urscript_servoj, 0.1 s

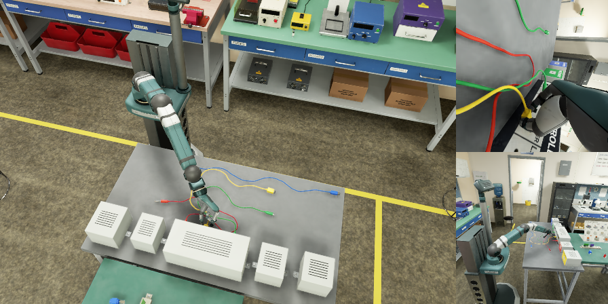R joints -43 63 54 6 -68, 686 551 902, 78 -4 -63, -2 100 -8, 7, tips 18 31 124, 16 62 125, 7 45 63. Torso joints 581. Base. Camera 1360 837 2369, -59 -17 -79, -28 96 0
servoj([-0.7514, 1.1075, 0.9382, 0.1039, -1.1848])
rq_move(236)
set_thumb([0.018, 0.031, 0.124])
set_index([0.016, 0.062, 0.125])
set_middle([0.007, 0.045, 0.063])
set_torso([0.581])
set_base([0.000, 0.000, 0.0000])

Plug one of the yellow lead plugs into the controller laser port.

servoj([-0.7485, 1.1145, 0.9244, 0.1081, -1.1874])
rq_move(255)
set_thumb([0.018, 0.050, 0.117])
set_index([0.019, 0.043, 0.118])
